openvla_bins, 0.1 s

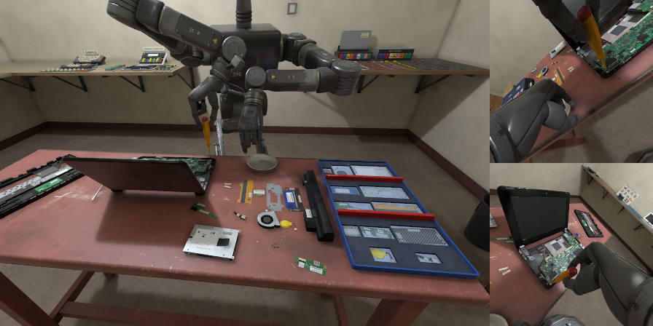R -122 -121 668, 2 90 44, -95 16 -28, 8, tips 15 30 124, 15 60 126, 7 45 63, -10 43 56, -22 41 51. L 5 -54 745, 2 84 54, 18 -53 83, 9, tips 15 -30 125, 15 -64 126, 6 -43 75, -10 -40 66, -21 -39 60. Base. Camera 399, -2 -84 -54

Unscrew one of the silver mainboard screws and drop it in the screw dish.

128 128 127 127 94 106 0 128 128 128 128 128 128 128 128 128 128 128 128 128 128 128 128 128 128 128 128 128 25 128 128 128 128 128 128 128 128 128 128 128 128 128 128 128 128 128 128
